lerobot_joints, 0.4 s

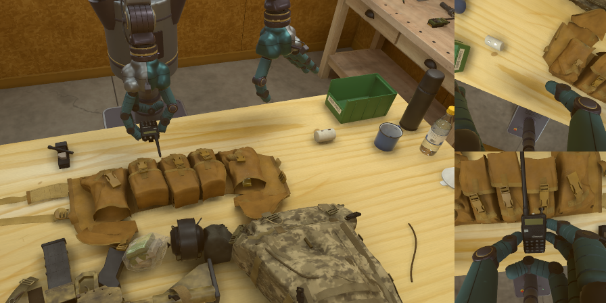R joints -35 52 -37 96 11 28 98, 790 -91 149, 25 -2 -97, -11 -99 -1, 54, tips 0 -33 236, 37 48 237, 0 49 240, -37 -34 165. L joints -21 43 -42 89 7 41 99, 800 354 232, 19 8 -98, 42 -91 0, 190, tips 0 54 232, 37 -171 200, 0 -164 206, -37 -171 200. Torso joints 222. Camera 1791 -218 1036, -65 27 -71, 31 95 7
{"right_j1.pos": -35.0, "right_j2.pos": 51.8, "right_j3.pos": -36.8, "right_j4.pos": 96.5, "right_j5.pos": 10.7, "right_j6.pos": 27.6, "right_j7.pos": 97.6, "right_grip.pos": 27, "right_thumb_x.pos": 0.0, "right_thumb_y.pos": -32.8, "right_thumb_z.pos": 235.5, "right_index_x.pos": 36.8, "right_index_y.pos": 47.7, "right_index_z.pos": 237.3, "right_middle_x.pos": 0.0, "right_middle_y.pos": 49.1, "right_middle_z.pos": 239.6, "right_ring_x.pos": -36.8, "right_ring_y.pos": -34.5, "right_ring_z.pos": 164.6, "left_j1.pos": -20.8, "left_j2.pos": 42.6, "left_j3.pos": -42.1, "left_j4.pos": 88.8, "left_j5.pos": 7.2, "left_j6.pos": 40.7, "left_j7.pos": 98.9, "left_grip.pos": 94, "left_thumb_x.pos": 0.0, "left_thumb_y.pos": 54.3, "left_thumb_z.pos": 231.8, "left_index_x.pos": 36.8, "left_index_y.pos": -171.4, "left_index_z.pos": 199.6, "left_middle_x.pos": 0.0, "left_middle_y.pos": -164.0, "left_middle_z.pos": 206.4, "left_ring_x.pos": -36.8, "left_ring_y.pos": -171.4, "left_ring_z.pos": 199.5, "t1.pos": 222.3}

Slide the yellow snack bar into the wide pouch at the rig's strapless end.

{"right_j1.pos": -32.3, "right_j2.pos": 55.8, "right_j3.pos": -36.0, "right_j4.pos": 85.7, "right_j5.pos": 9.5, "right_j6.pos": 31.6, "right_j7.pos": 95.0, "right_grip.pos": 19, "right_thumb_x.pos": 0.0, "right_thumb_y.pos": -10.6, "right_thumb_z.pos": 228.7, "right_index_x.pos": 36.9, "right_index_y.pos": 32.4, "right_index_z.pos": 234.1, "right_middle_x.pos": 0.0, "right_middle_y.pos": 32.7, "right_middle_z.pos": 236.7, "right_ring_x.pos": -36.9, "right_ring_y.pos": -34.6, "right_ring_z.pos": 163.9, "left_j1.pos": -20.8, "left_j2.pos": 42.5, "left_j3.pos": -42.1, "left_j4.pos": 88.9, "left_j5.pos": 7.2, "left_j6.pos": 40.7, "left_j7.pos": 98.9, "left_grip.pos": 94, "left_thumb_x.pos": 0.0, "left_thumb_y.pos": 54.4, "left_thumb_z.pos": 232.2, "left_index_x.pos": 36.9, "left_index_y.pos": -171.4, "left_index_z.pos": 199.7, "left_middle_x.pos": 0.0, "left_middle_y.pos": -164.2, "left_middle_z.pos": 206.2, "left_ring_x.pos": -36.9, "left_ring_y.pos": -171.6, "left_ring_z.pos": 199.5, "t1.pos": 222.4}
